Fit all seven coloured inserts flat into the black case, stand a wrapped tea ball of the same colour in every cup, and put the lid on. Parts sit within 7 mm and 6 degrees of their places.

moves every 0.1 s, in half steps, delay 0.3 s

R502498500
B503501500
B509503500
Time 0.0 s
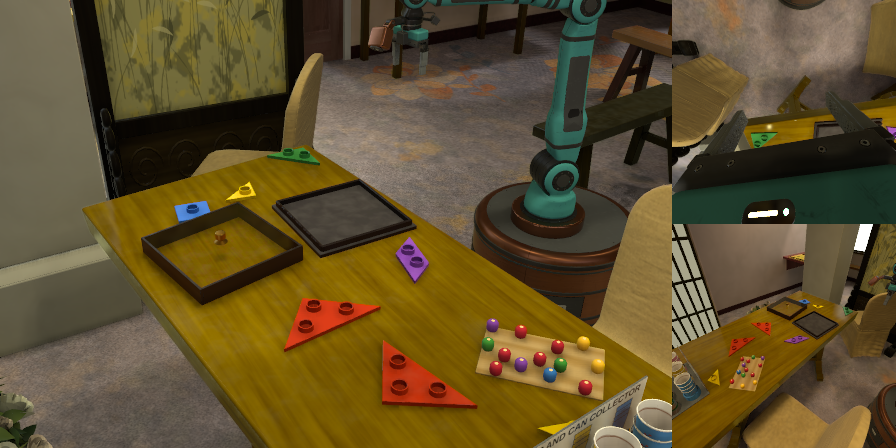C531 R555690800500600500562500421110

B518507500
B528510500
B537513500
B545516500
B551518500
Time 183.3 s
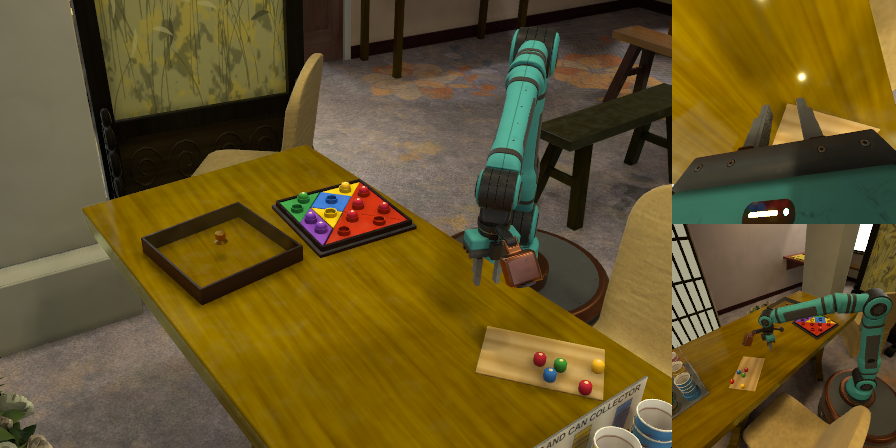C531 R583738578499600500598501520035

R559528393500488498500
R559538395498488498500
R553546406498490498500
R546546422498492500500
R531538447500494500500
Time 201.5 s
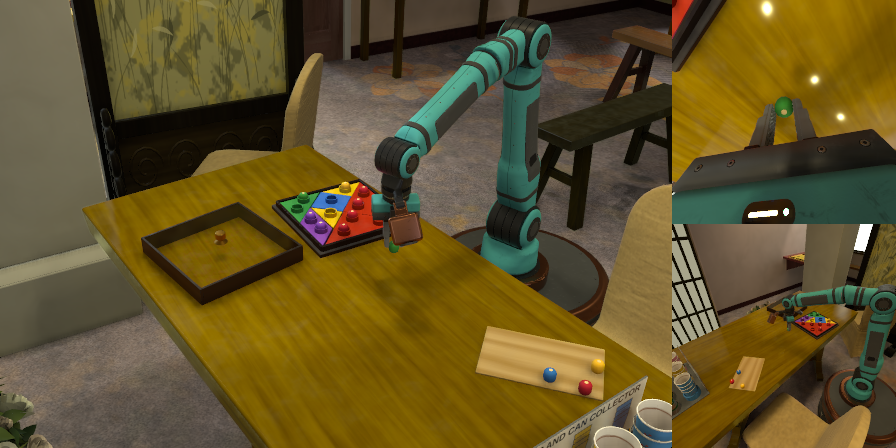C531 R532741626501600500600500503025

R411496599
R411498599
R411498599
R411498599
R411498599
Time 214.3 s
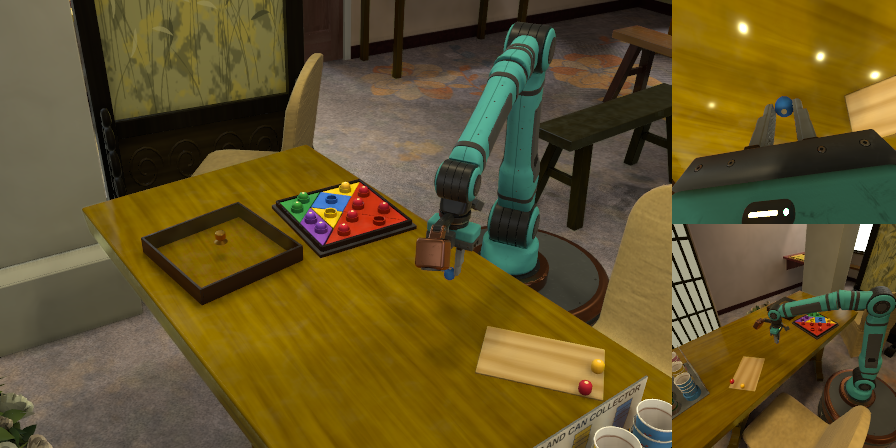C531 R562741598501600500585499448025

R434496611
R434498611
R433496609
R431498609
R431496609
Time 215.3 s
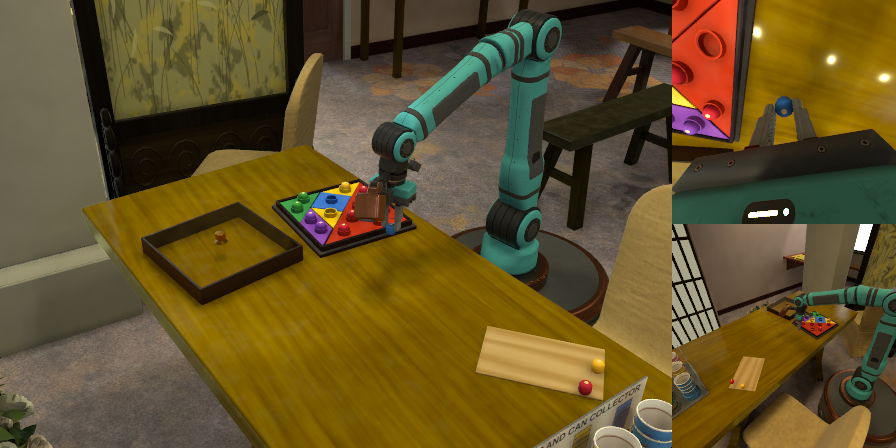C531 R532741648501600500585499448025

R431498609
R431498609
R431498607
R431500607
R431504607
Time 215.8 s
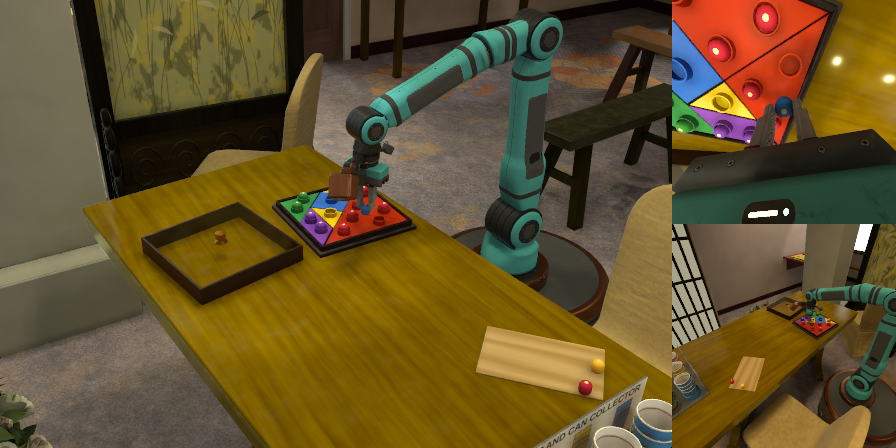C531 R516741673501600500585499448025

R433508607
R439516597
R448522581
R466522555
R480516532
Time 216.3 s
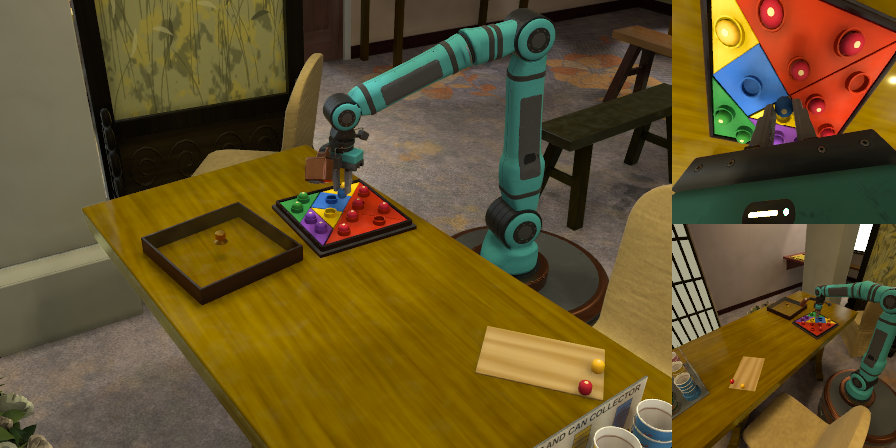C531 R501742697501600499585499448025

R492508514
hold
hold
hold
hold
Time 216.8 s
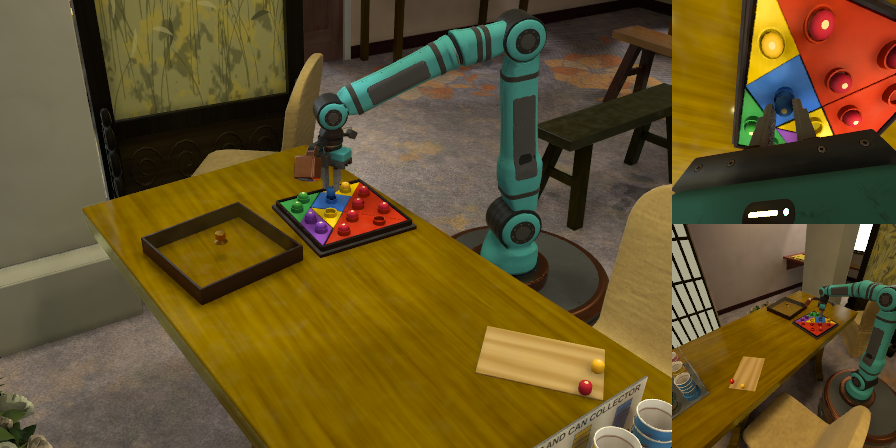C531 R494746707501600500585500448025

hold
R504498497
hold
R504498497
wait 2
R504508497498498500500
R504516497498498502500
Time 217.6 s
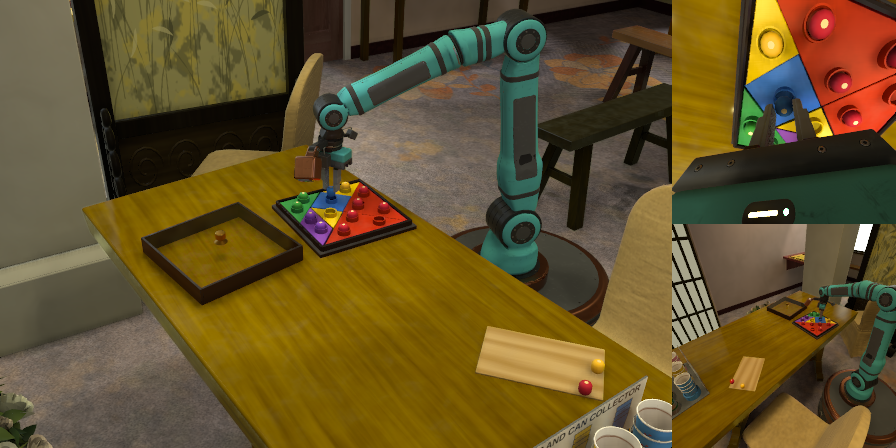C531 R495746707500600500585500448025

R502522498
R502520498
R502516498
R502510500
hold
R502504500500500500510
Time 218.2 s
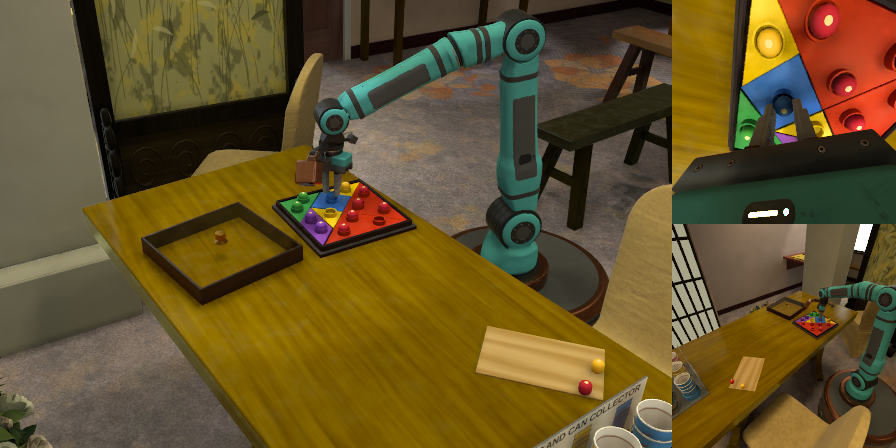C531 R495750706499600500586500449025

hold
hold
hold
R502494502
R502486502
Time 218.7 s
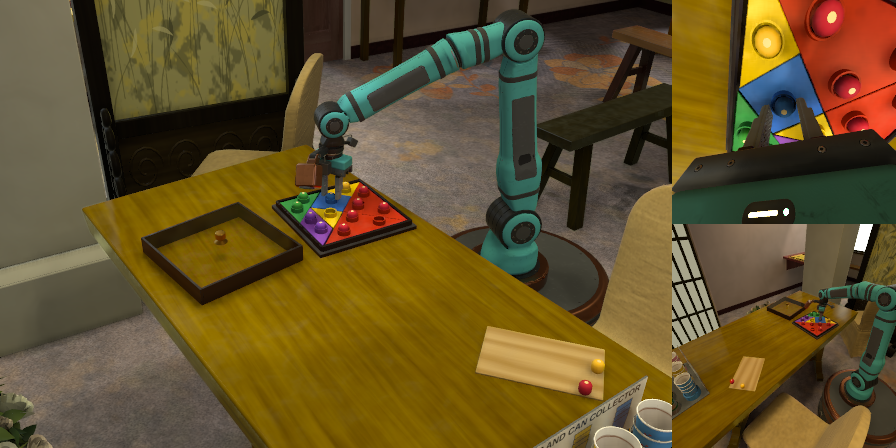C531 R495752706500600500586500449035

R502476500
R504462497
R507452495
R519444480
R534446463500502500500
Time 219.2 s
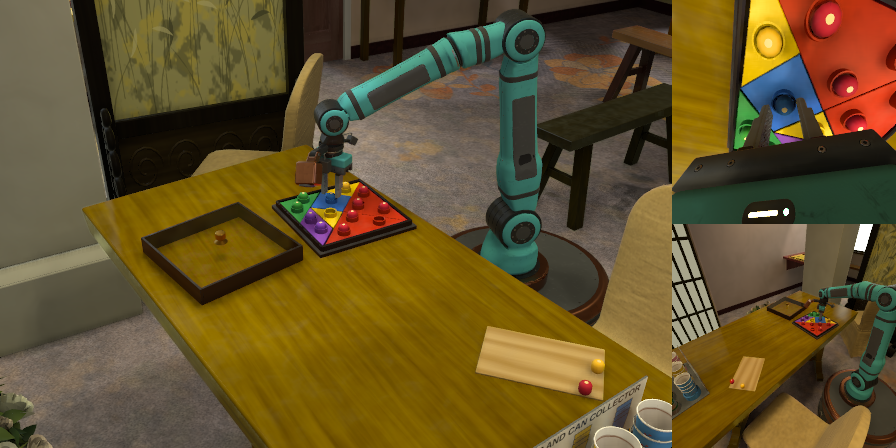C531 R495750706500600499586500449035

R551458439500504500500
R566470420
R576484408500504500500
R579492403500504500500
R581496403
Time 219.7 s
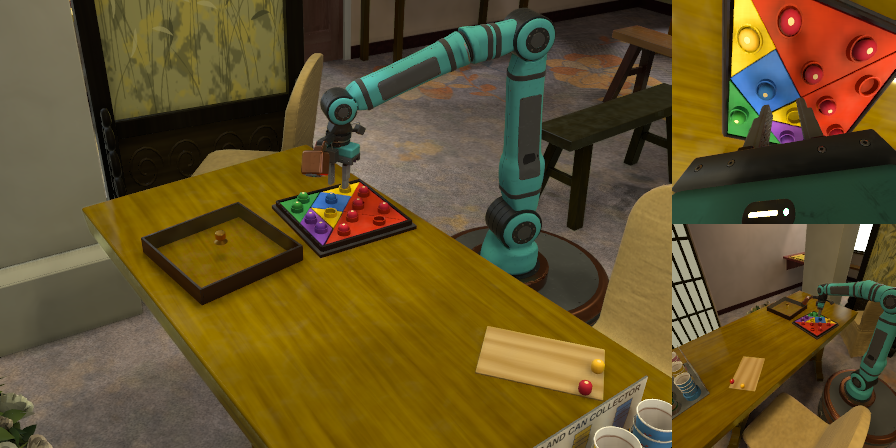C531 R501739698499600500585500447035

R581498403498504498500
R581498403498504498500
R581498403498504498500
R581498403498504500500
R581498403498504500500
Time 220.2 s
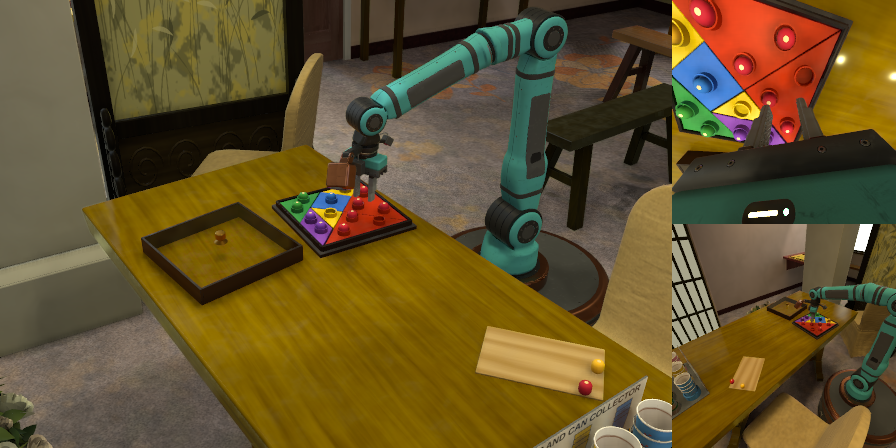C531 R519738676499600500583501445035

R581498403500504500500
R581498401500504498500
R581498401500504498500
R581498403498506498500
R581498403
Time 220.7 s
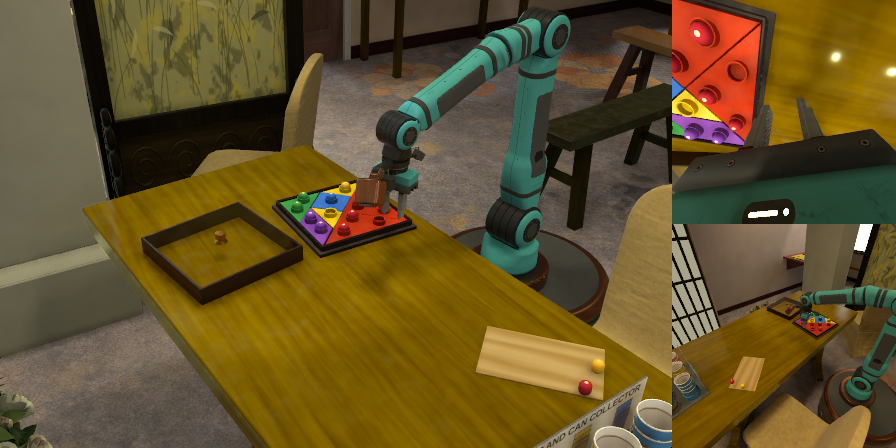C531 R537738654499600500582501442035

R579500403498504498500
R579500403498504498500
R579500403500504498500
R581498403500504500500
R581498401500504500500
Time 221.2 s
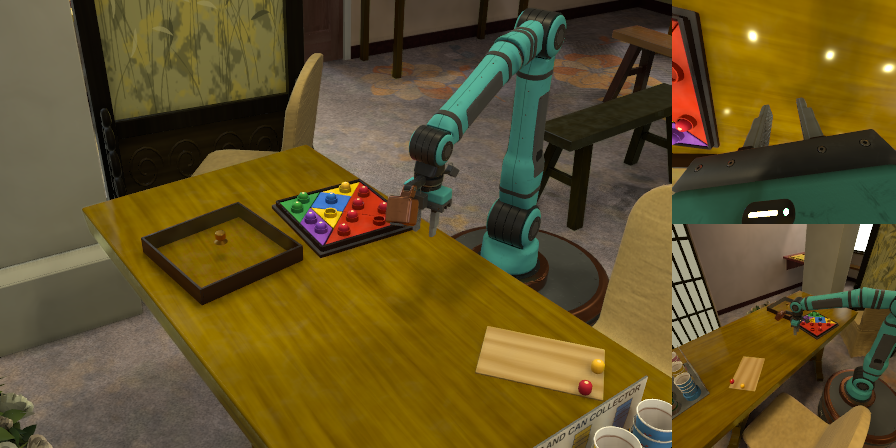C531 R555738631499600500580501440035

R581498401498504498500
R579498403498504498500
R579498403498504498500
R579498403500504498500
R579500403500504498500
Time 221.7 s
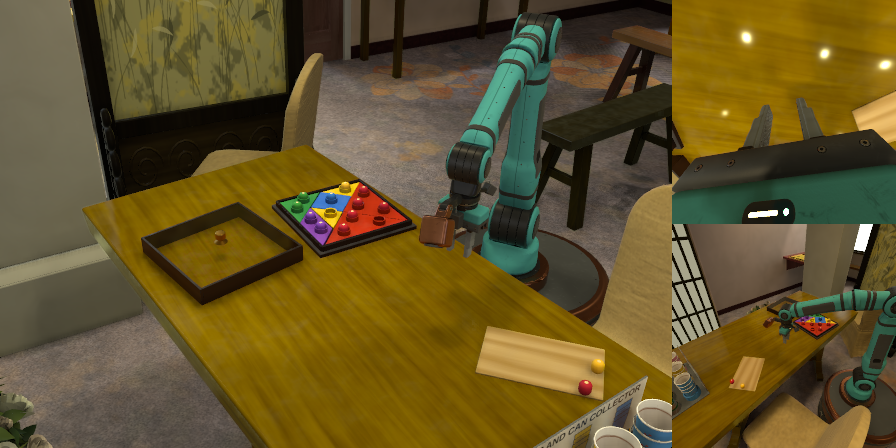C531 R573738609499600500578501437035

R579498403498506498500
R579498403
R579498403500504500500
R579498403500504500500
R579498403500504498500
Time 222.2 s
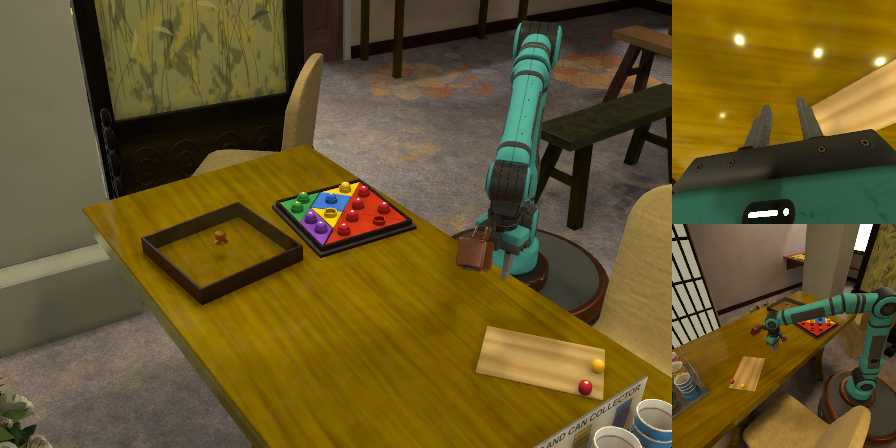C531 R591738586500600500575500434035

R579498405498504498500
R577498406498504498500
R579504405498504500500
R579512405500504500500
R579526405500504498500
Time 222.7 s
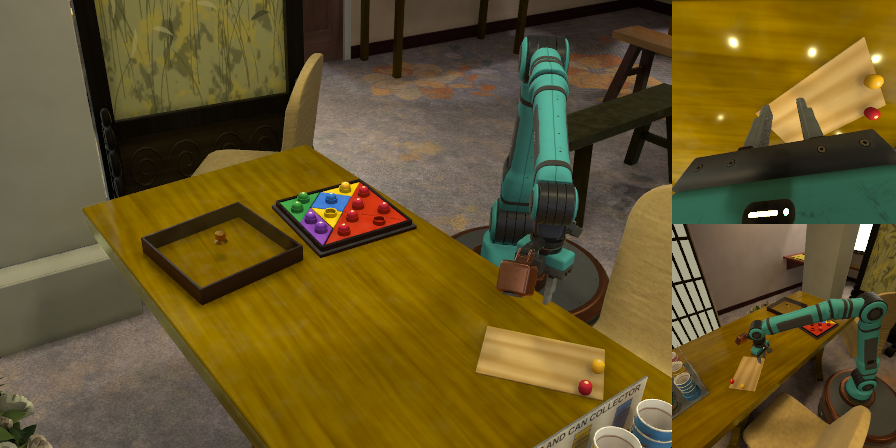C531 R609738564500600500573500432035

R576538408500504498500
R570546417500504498500
R560546429
R540538454498504500500
R524526475
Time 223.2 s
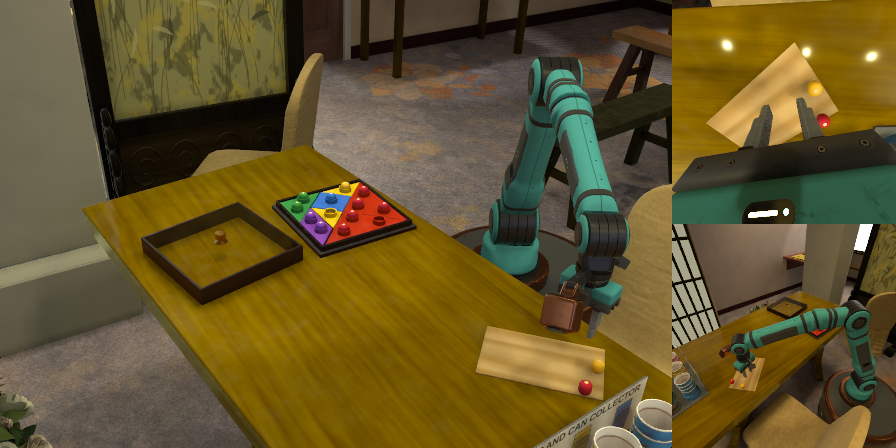C531 R626743541500600501571501430035

R509512492
hold
hold
R500496502
hold
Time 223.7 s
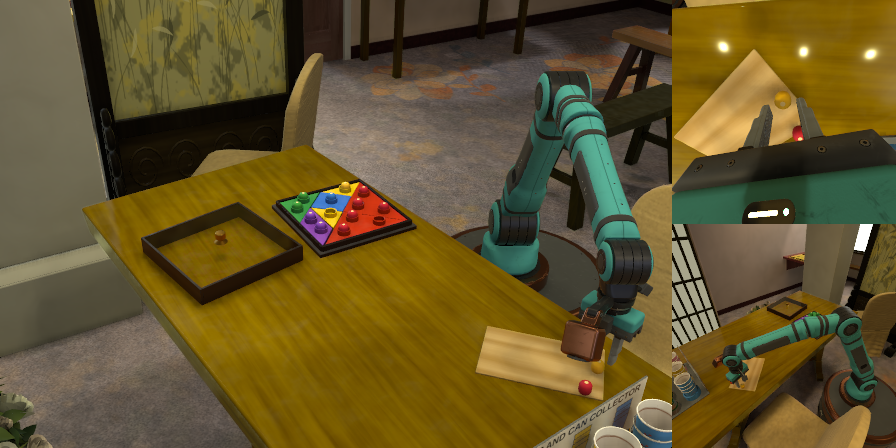C531 R634751533500600500570500428035

hold
hold
R499496504
hold
R499496504
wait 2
R499506504
R499514506500500498500
R499520506
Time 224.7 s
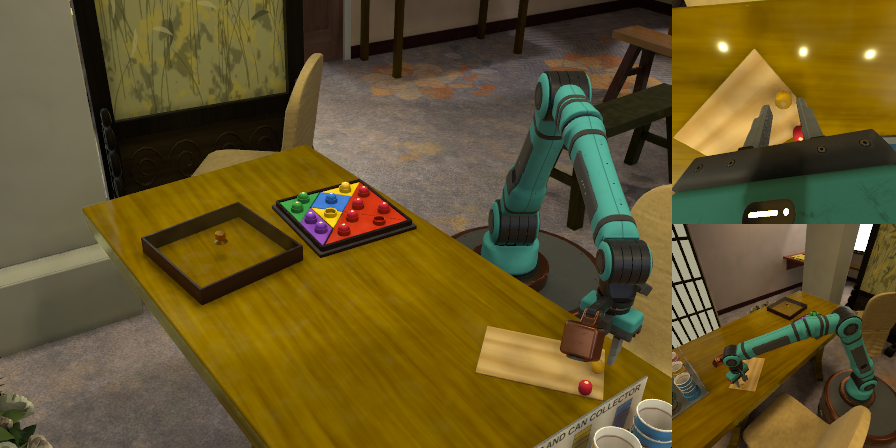C531 R633751533500600500570500428035

R499518504
R500514502
R500508502
R500502502
R500500502
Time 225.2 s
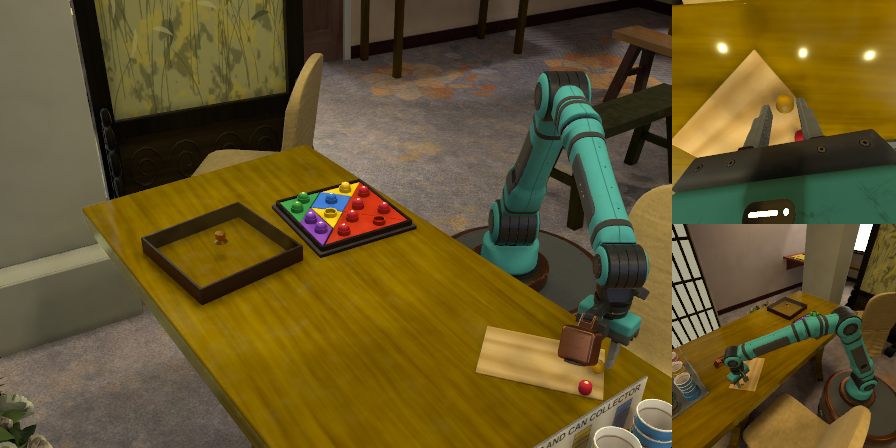C531 R633754534501600500570500428035

R500498502500500500497
hold
R500496502500500500497
hold
R500496502500500500497
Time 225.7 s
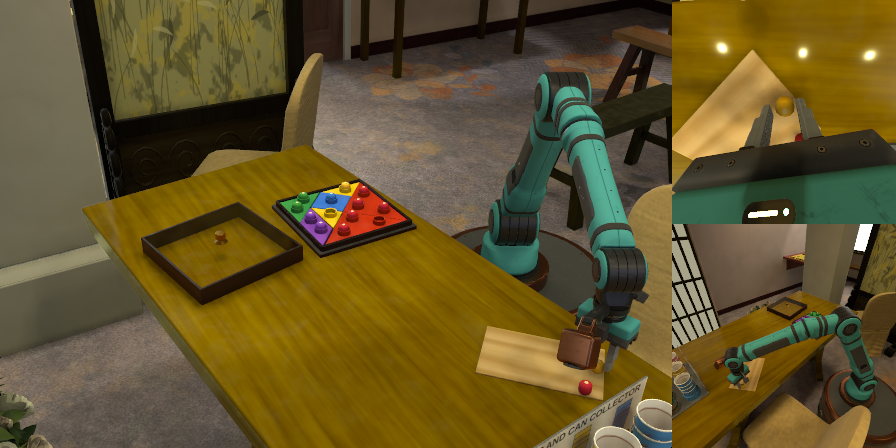C531 R633756533501600500570500428032

hold
R500498502500500500497
hold
R498496502
R499488504
R497474507
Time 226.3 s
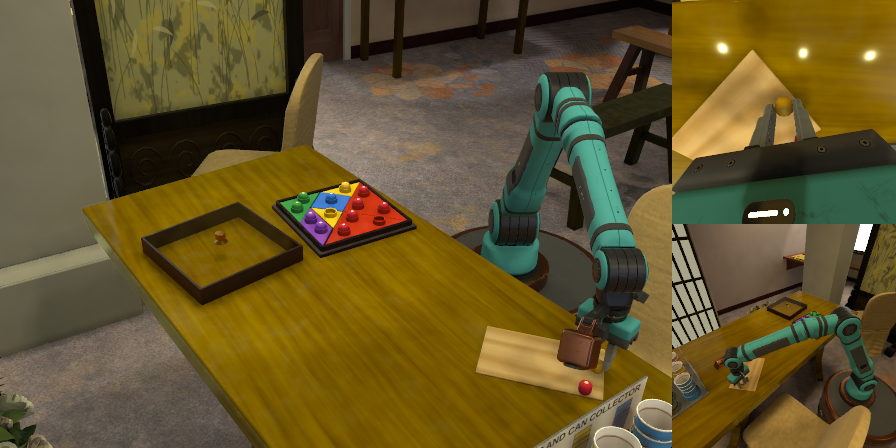C531 R633756533501600500570500428025

R487456519
R472444534
R450438557
R433440576
R420452591
R413468598
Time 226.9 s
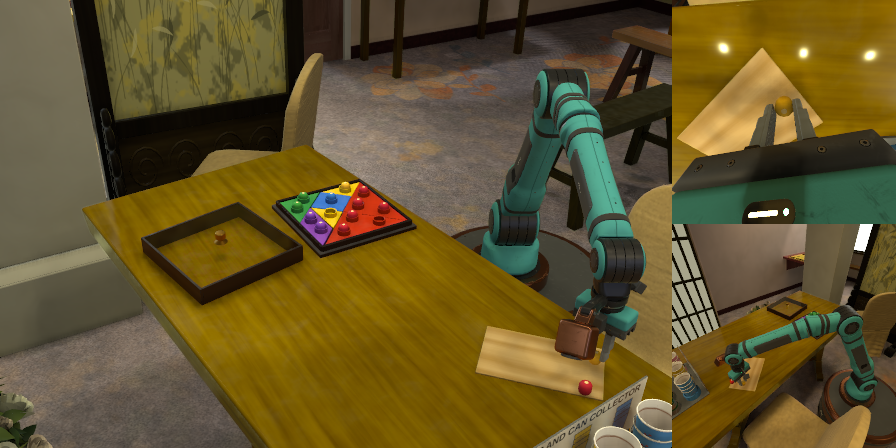C531 R631750536501600500570500428025

R411482599
R411492599
R413496598
R413496600
R413496600
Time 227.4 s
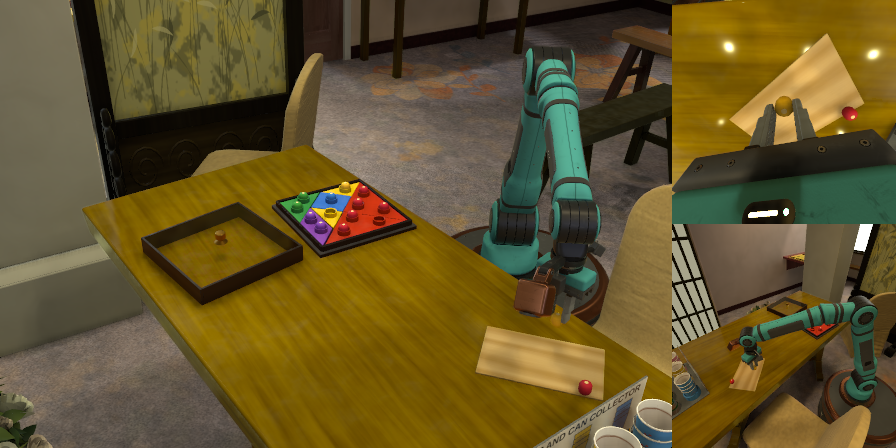C531 R613741556501600500570499428025

R411498599
R411498599
R411496599
R411496599
R411496599
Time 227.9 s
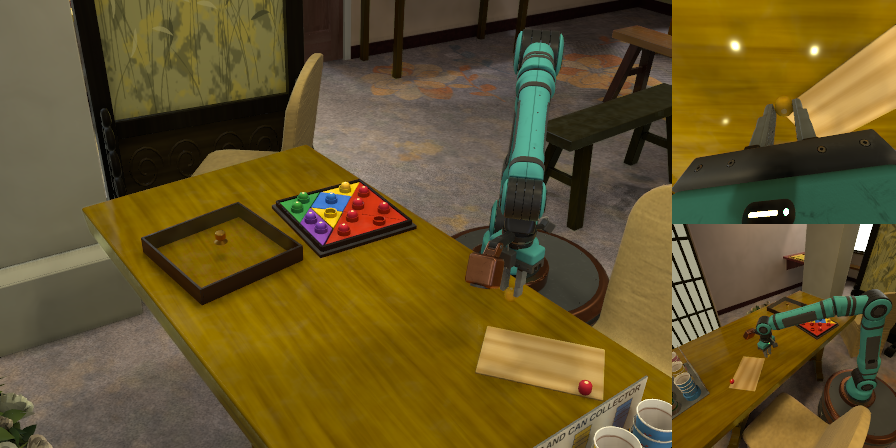C531 R593741578501600500570499428025

R413498598
R413498600
R411496601
R411496599
R411496599
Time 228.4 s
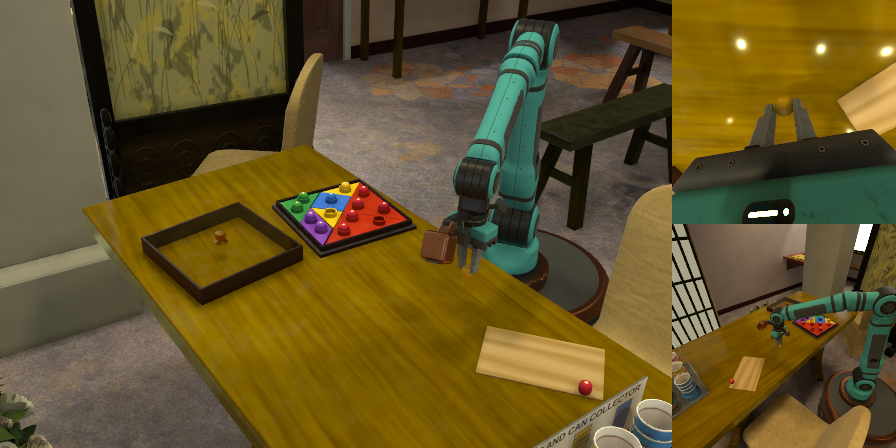C531 R573741600501600500570499428025

R411498599
R411498599
R411496597
R411498599
R411498599
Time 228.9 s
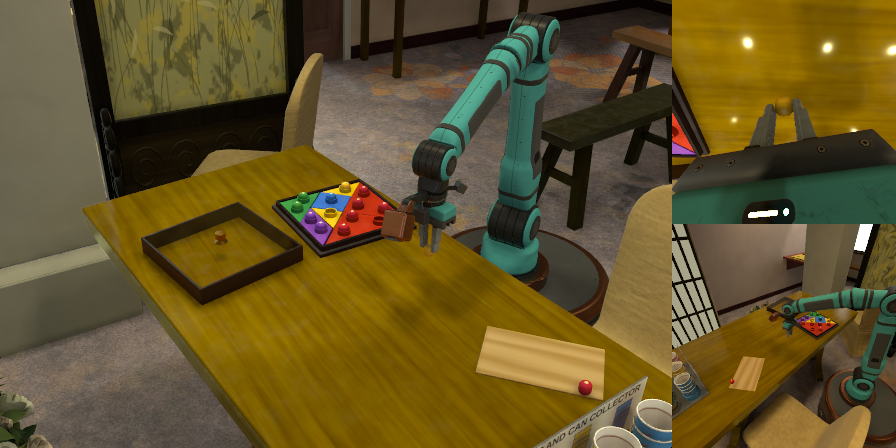C531 R553741623501600500570499428025

R411498599
R411496597
R411498597
R411498597
R411498599
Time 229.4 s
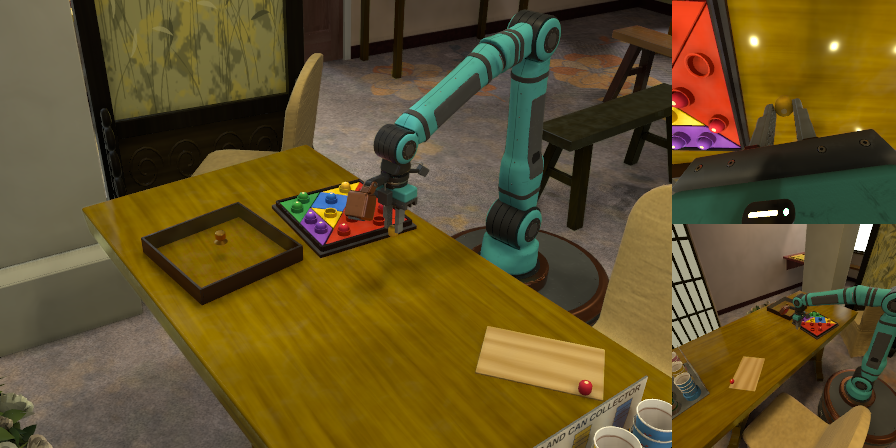C531 R532741645501600500570499428025

R411498599
R411502597
R412508594
R421516587
R431524576
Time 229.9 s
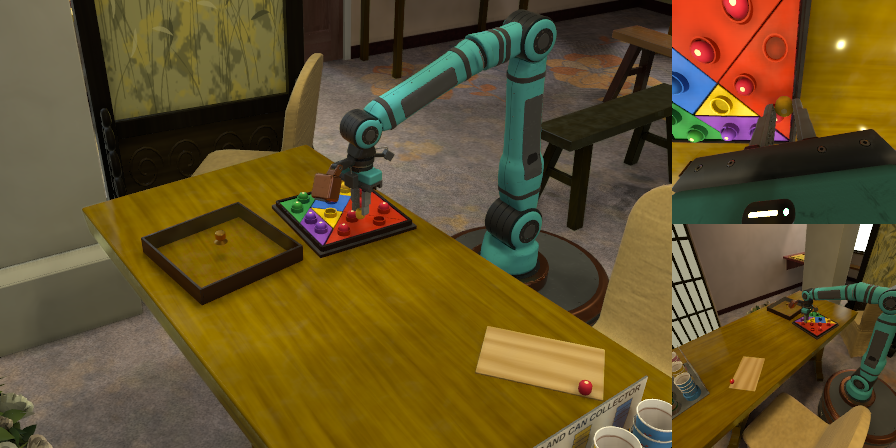C531 R512741667501600500570499428025

R453522552
R471516530
R490508512
hold
hold
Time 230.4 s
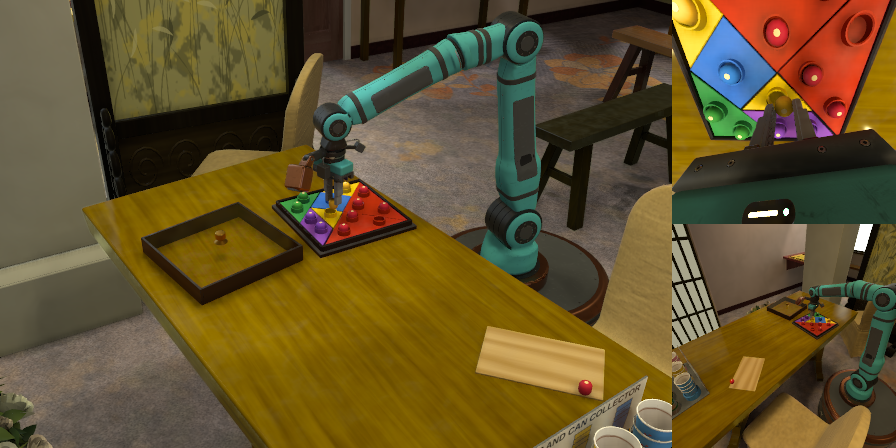C531 R495745686501600500570499428025

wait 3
R502498498
R504498497
R504498497
hold
hold
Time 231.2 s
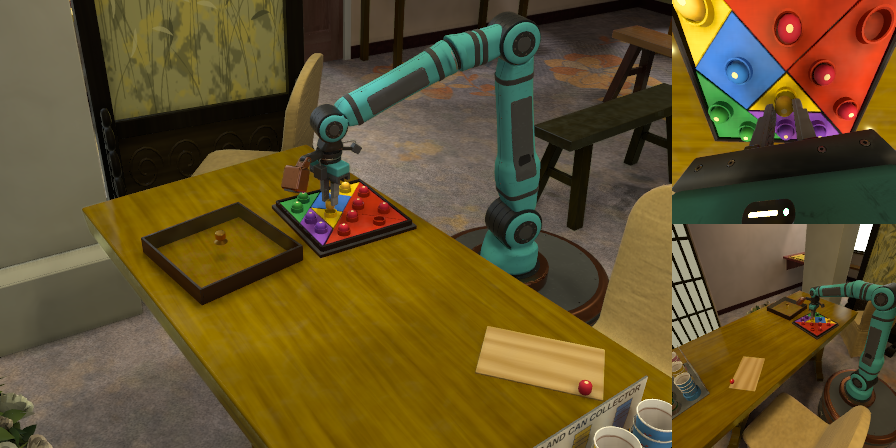C531 R494746688501600500570500428025

hold
R502506498498500502500
R501516496
R502522498498500502500
R502522500
R502516500
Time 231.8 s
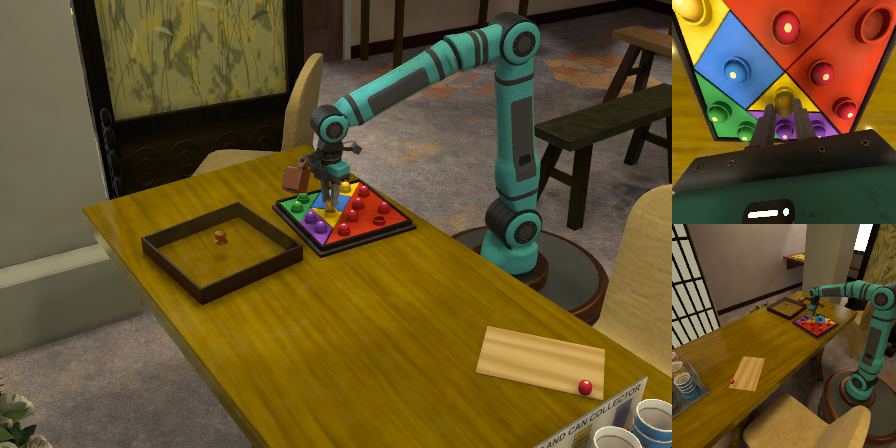C531 R494747687500600500570500428025

R502510500
R502504500
R502502500500500502510
hold
hold
